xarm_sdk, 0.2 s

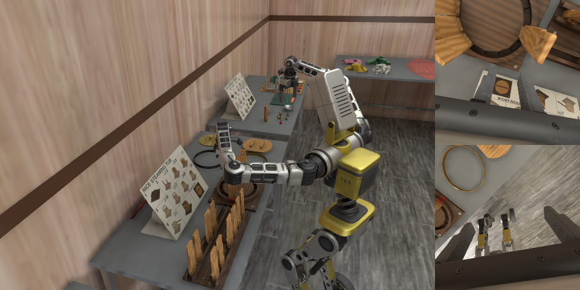R 516 -232 402, 0 0 -100, 0 -100 0, 110. L 473 311 204, 0 0 -100, -59 80 0, 34. Base. Camera -597 1200 1117, 68 -54 -50, -64 -77 -4
right.set_servo_cartesian([516.1, -231.9, 402.0, -180.0, 0.0, 0.0])
right.set_gripper_position(850)
left.set_servo_cartesian([472.8, 310.7, 204.0, -179.9, 0.3, -143.5])
left.set_gripper_position(263)
base.move(0.0, 0.0, 0.0)

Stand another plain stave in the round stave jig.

right.set_servo_cartesian([516.0, -232.0, 402.0, -180.0, 0.0, 0.0])
left.set_servo_cartesian([436.0, 361.8, 201.0, -180.3, -0.3, -167.0])
